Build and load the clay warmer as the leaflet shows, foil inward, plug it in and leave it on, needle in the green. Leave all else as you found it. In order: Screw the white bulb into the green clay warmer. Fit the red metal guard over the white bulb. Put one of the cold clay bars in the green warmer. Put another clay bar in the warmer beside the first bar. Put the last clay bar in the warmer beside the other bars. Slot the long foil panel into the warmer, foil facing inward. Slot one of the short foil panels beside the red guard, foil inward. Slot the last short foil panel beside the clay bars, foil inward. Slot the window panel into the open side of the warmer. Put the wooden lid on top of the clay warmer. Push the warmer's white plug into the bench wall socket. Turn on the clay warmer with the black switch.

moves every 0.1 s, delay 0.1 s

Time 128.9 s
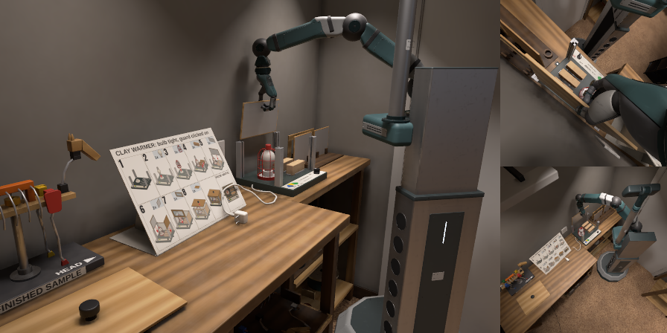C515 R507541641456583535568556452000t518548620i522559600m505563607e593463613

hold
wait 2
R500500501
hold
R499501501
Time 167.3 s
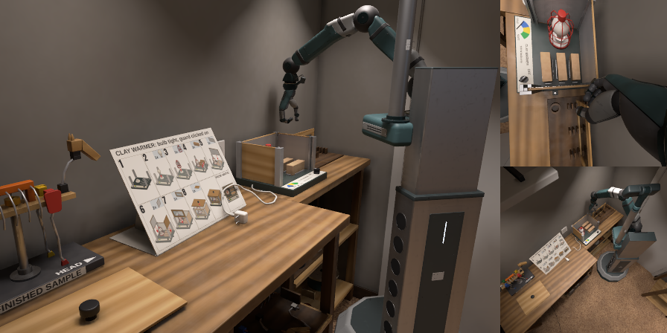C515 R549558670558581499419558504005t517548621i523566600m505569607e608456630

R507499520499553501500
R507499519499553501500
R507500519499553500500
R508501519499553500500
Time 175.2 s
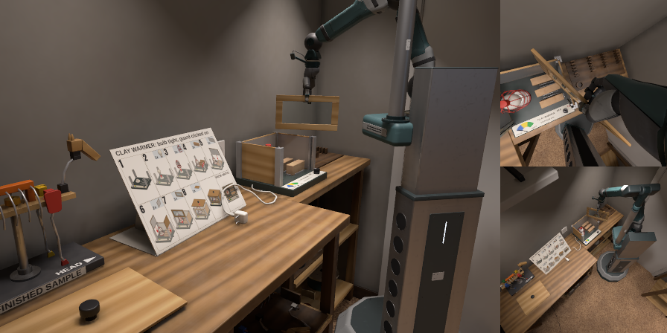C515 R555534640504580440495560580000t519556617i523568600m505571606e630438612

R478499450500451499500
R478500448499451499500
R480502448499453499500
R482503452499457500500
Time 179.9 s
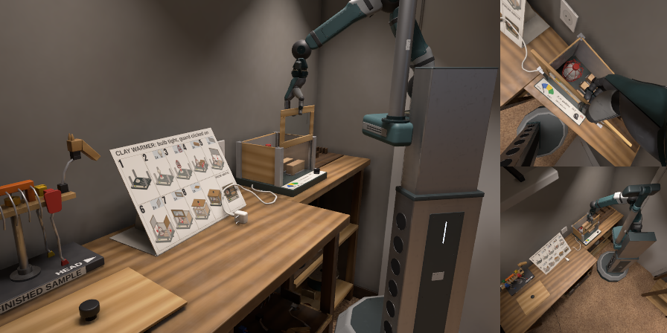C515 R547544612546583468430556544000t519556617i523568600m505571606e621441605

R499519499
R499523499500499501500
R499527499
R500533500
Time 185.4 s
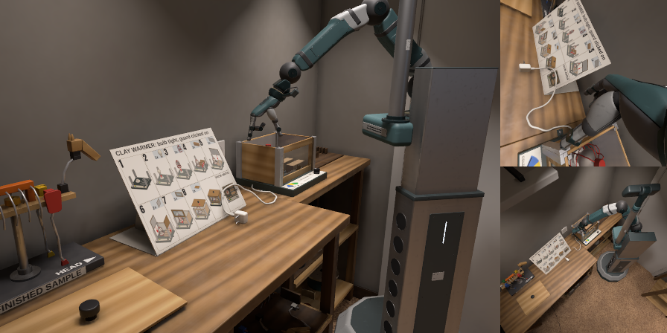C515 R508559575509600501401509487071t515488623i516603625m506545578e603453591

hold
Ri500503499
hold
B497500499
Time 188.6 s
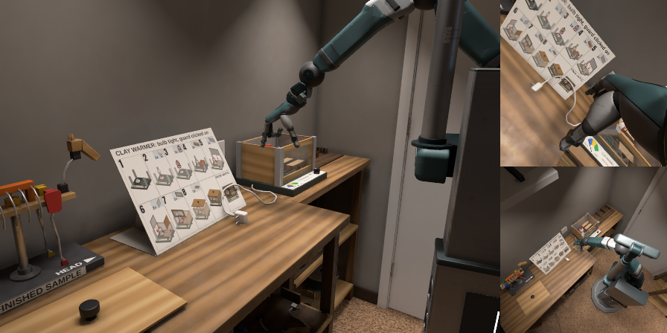C515 R519559537508600496412509547072t516488623i515605624m506544574e605453495

B482501486
R500500500 B492500494
B496500500
B493500501
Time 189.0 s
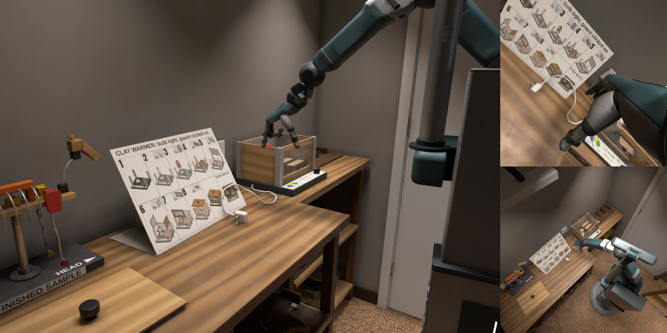C515 R519559535508600495414509550072t516488623i515605624m506544574e604453491

B485500500
B478500499
B471500498
B465500497
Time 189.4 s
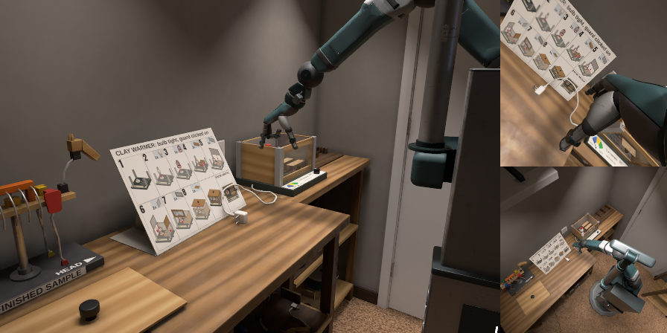C515 R516559529508600495414509550072t516488623i515605624m506544574e600453484

B460500497
B455501496
B449501496
B444501497
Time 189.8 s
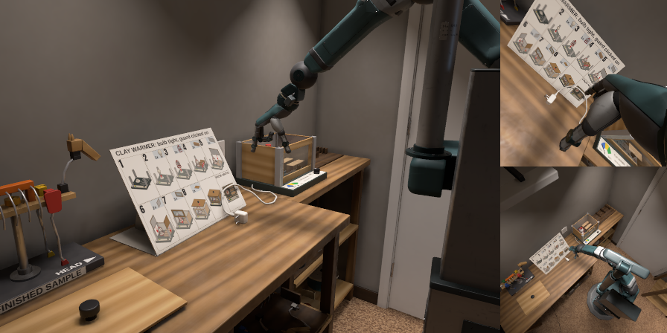C515 R509559516508600495414509551072t516488623i515605624m506544574e592453468

B440500498
B436500497
B433501496
B431501494
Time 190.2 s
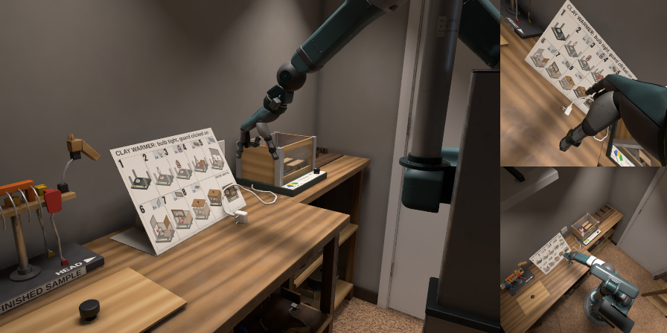C515 R497559494508600495415509551072t516488623i515605624m506544574e580453445

B428501496
B426500497
B424500496
B424501495
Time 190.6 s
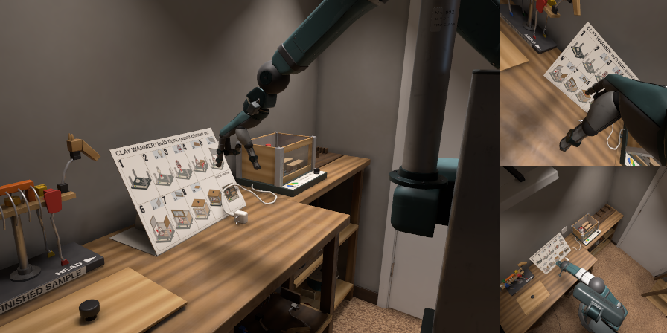C515 R483559469508600495415509553072t516488623i515605624m506544574e565453419

B424501494
B425500496
B426500496
B428501495
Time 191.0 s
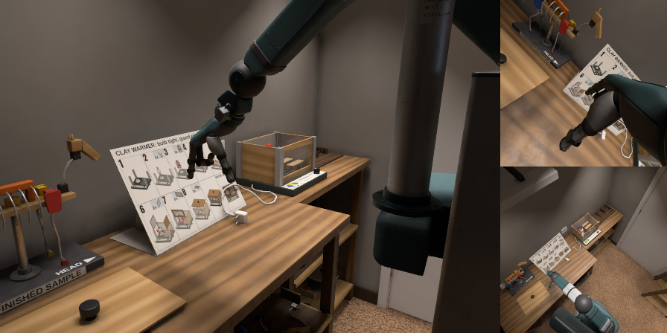C515 R469559443508600495416509554072t516488623i515605624m506544574e549453392

B430501494
B434500497
B437500497
B441500496
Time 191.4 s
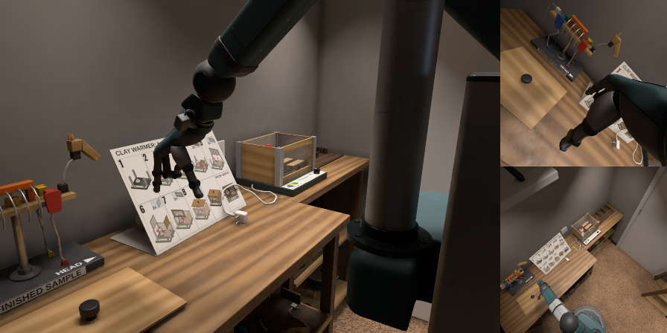C515 R455559420508600495417509555072t516488623i515605624m506544574e535453368

B446500495
B451500497
B456500497
B461500497
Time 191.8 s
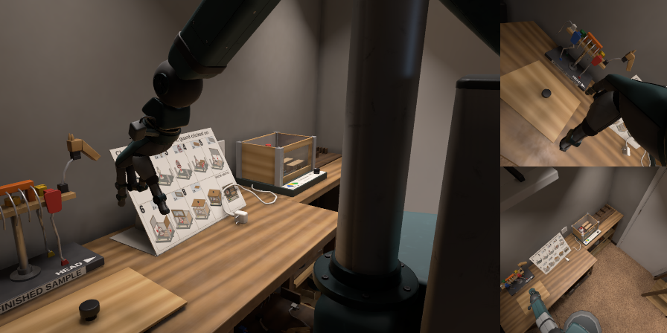C515 R444559402508600494418509556072t516488623i515605624m506544574e525453350

B467500497
B473500498
B480500498
B487500499
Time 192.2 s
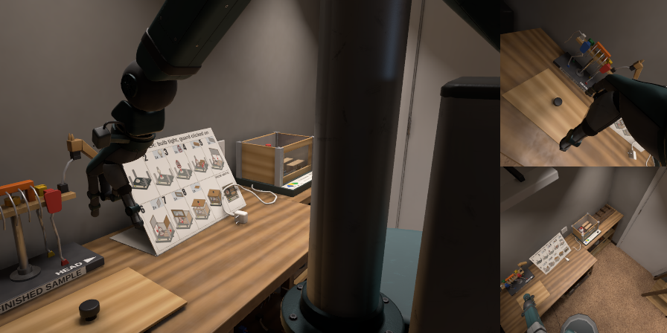C515 R438559392508600494418509556072t516488623i515605624m506544574e519453341

B493500499
hold
hold
R499501501t500503501i500499501
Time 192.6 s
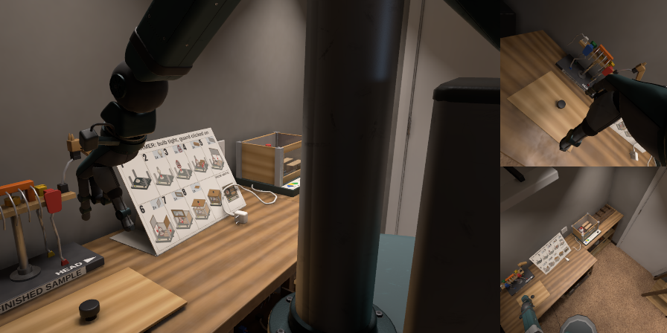C515 R436559390508600494418509557072t516488623i515605624m506544574e518453339

R495510503501500501500t500517501i500488501
R489521506i500489501
R483532509501499502500i500486500
R478537512502499503500t500511500i500487500
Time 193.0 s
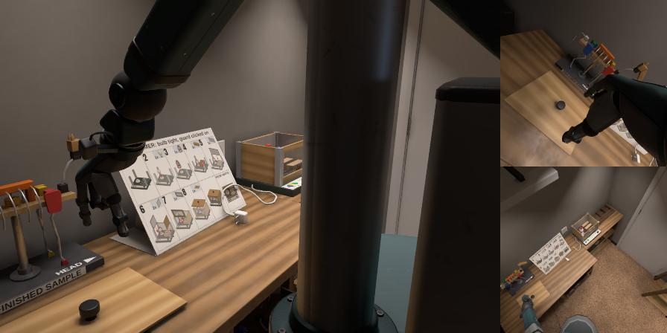C515 R433565392507600495418508557051t516503624i515594625m506544574e513458342

R478540512503499504500t500514500i501484500m500500499
R479540511t500506500i500495500m500499500
R483538509502500503500t501516499i501485499m500500499
R486536508502500503500t499498500i499503500m500500501
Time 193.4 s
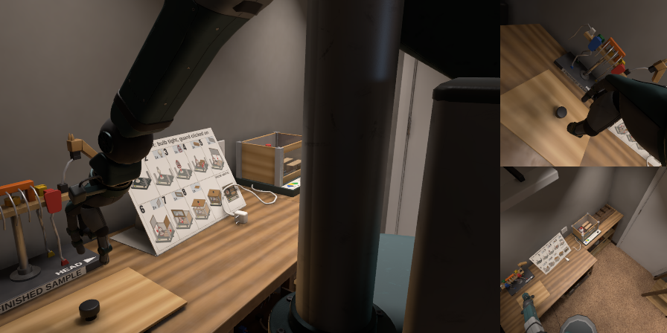C515 R424582397503600498417504556033t516514624i516580625m506544574e503472348

R490533506t499496500
R494530504
R497523502501500501500
R498515501
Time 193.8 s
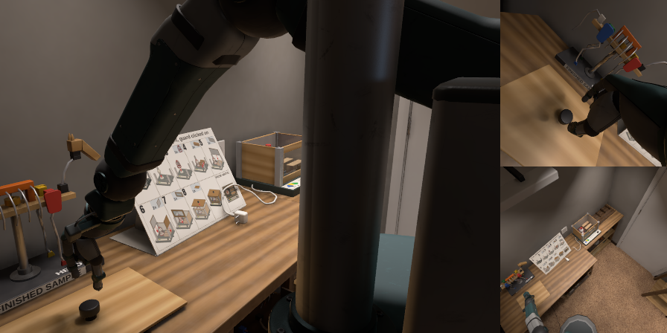C515 R420595399501600499417501556036t515512624i515582625m506544574e499482351

R500507500
R500502500
hold
hold
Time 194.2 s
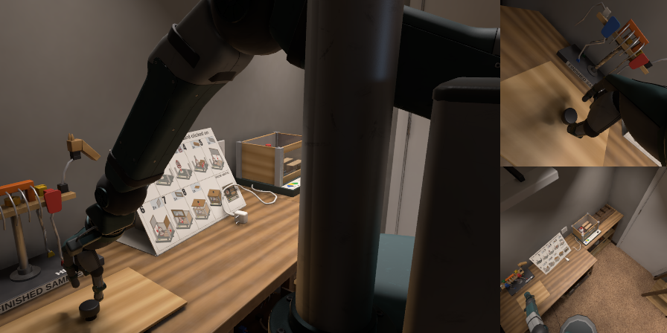C515 R420598399500600500417500556036t515512624i515582625m506544574e498484352

hold
hold
hold
R500499499
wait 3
R501512500t500505500i500495500
R501522500
R500525500t500501500i500499500
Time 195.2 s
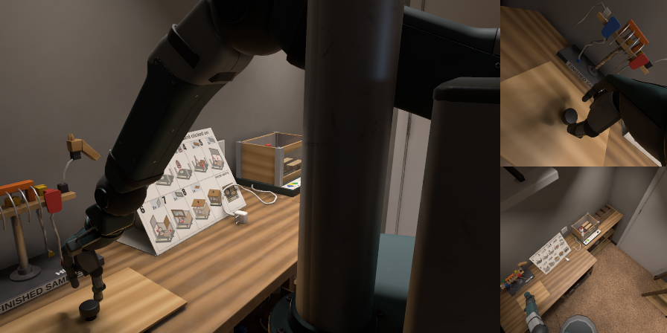C515 R420601399500600500417500556033t515514624i515580625m506544574e497487352

R500519500t501510499i501491499m500500499
R501511500t500501500i500498500m501500500
Rt501513498i501486498m500500498
R500500500t500497500i500503500m500500501
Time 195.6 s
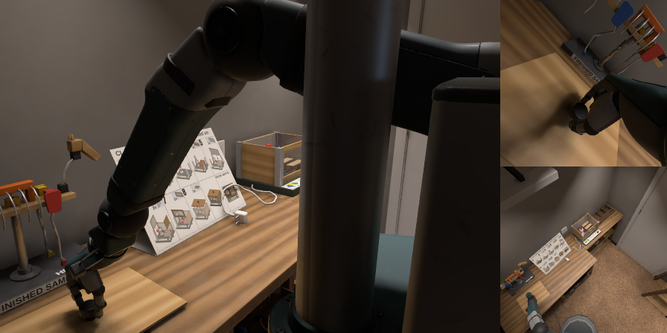C515 R420608399500600500417500556025t515519624i515574625m506544574e496491353

Ri500504501
Rt500503500i500498500m500500501
Rt501521496i502479496m500500497
Rt503534490i504466489
